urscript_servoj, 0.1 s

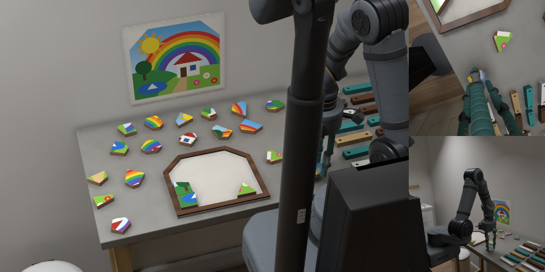R joints 66 -80 19 136 -7 29 -107, 375 -83 820, 0 0 -100, 92 39 0, 44. Torso joints 674. Base. Camera -728 488 1947, 74 -19 -64, -27 -96 -2
servoj([1.1600, -1.3960, 0.3328, 2.3658, -0.1266, 0.5077, -1.8720])
rq_move(166)
set_torso([0.674])
set_base([0.000, 0.000, 0.0000])

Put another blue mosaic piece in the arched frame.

servoj([1.1055, -1.3856, 0.2782, 2.3287, -0.1591, 0.6189, -1.8679])
rq_move(185)
